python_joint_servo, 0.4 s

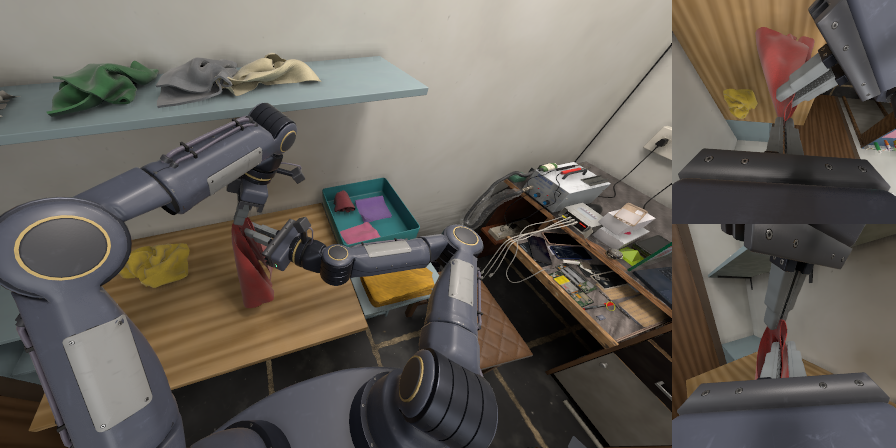R joints 39 81 80 128 7 -40 78, 481 61 1127, 66 75 2, 75 -66 4, 10. L joints -23 43 24 66 -52 111 -46, 485 80 1171, -1 50 -87, -100 -1 0, 2. Torso joints 557. Base. Camera 50 -23 1571, 65 -19 -73, -28 -96 0
right.servo_j([0.673, 1.422, 1.404, 2.228, 0.125, -0.699, 1.360])
right.gripper.move(0.010)
left.servo_j([-0.397, 0.756, 0.428, 1.144, -0.901, 1.936, -0.796])
left.gripper.move(0.002)
torso.move(0.557)
base.move(0.000, 0.000, 0.000)

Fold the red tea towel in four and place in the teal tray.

right.servo_j([0.670, 1.422, 1.404, 2.228, 0.126, -0.703, 1.361])
right.gripper.move(0.007)
